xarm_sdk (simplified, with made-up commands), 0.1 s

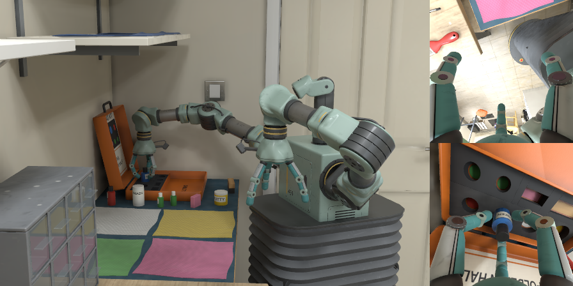R 441 -684 50, 0 0 -100, 53 85 0, 40, tips 0 -27 146, 25 16 147, -24 15 146. L 301 231 224, 0 0 -100, -17 -99 0, 142, tips 0 82 147, 71 -41 147, -71 -41 147. Base. Camera 889 1431 643, -33 -92 -21, -94 33 0
right.set_servo_cartesian([440.9, -684.3, 49.7, -180.0, 0.0, 147.9])
right.set_gripper_position(240)
right.move_thumb(0.0, -27.2, 146.1)
right.move_index(24.6, 15.5, 146.6)
right.move_middle(-23.5, 14.8, 146.1)
left.set_servo_cartesian([301.4, 231.1, 224.2, -179.7, -0.2, -9.7])
left.set_gripper_position(850)
left.move_thumb(0.0, 82.0, 146.6)
left.move_index(71.1, -41.1, 146.5)
left.move_middle(-71.1, -41.0, 146.5)
base.move(0.0, 0.0, 0.0)

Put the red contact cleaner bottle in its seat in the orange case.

right.set_servo_cartesian([440.7, -684.1, 50.1, -180.0, 0.0, 147.9])
right.set_gripper_position(254)
right.move_thumb(0.0, -28.1, 146.3)
right.move_index(25.4, 14.9, 146.3)
right.move_middle(-24.6, 15.2, 146.4)
left.set_servo_cartesian([301.1, 231.3, 224.2, -179.8, -0.2, -9.7])
base.move(0.1, -0.1, 0.0)
